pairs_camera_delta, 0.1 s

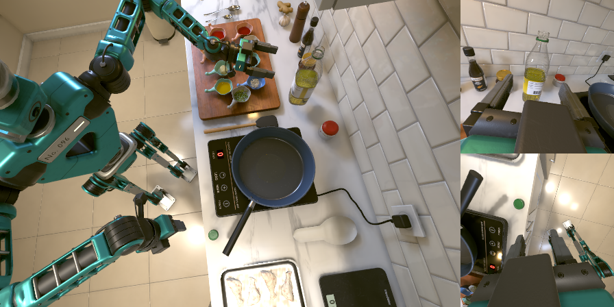R -168 230 616, 21 32 92, -84 54 1, 52. L 145 -317 729, 98 19 7, -16 95 -27, 94. Camera 812, -6 -29 -96

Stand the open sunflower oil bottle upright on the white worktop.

R: position x=+0 y=+0 z=+0 rotation rx=+0.0 ry=+0.1 rz=+0.0 | L: position x=+18 y=+6 z=+7 rotation rx=+0.1 ry=+0.0 rz=+0.0
